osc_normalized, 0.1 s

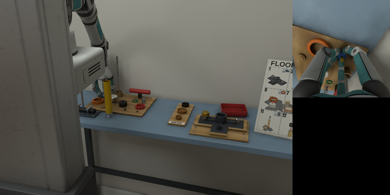R 720 162 789, -1 0 -100, 78 -63 0, 62, tips 0 -16 147, 18 -6 148, 47 64 147, -12 17 149, -17 -6 148. Base. Camera -592 -443 1356, 89 26 -38, 27 -96 -2

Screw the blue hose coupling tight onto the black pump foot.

[-0.003, -0.002, -0.003, 0.000, 0.000, 0.000, 0.41, 0.000, 0.000, 0.000, 0.000, 0.000, 0.000, 0.000, 0.000, 0.000, 0.005, -0.006, -0.005, 0.008, 0.001, 0.001, 0.000, 0.000, 0.000]
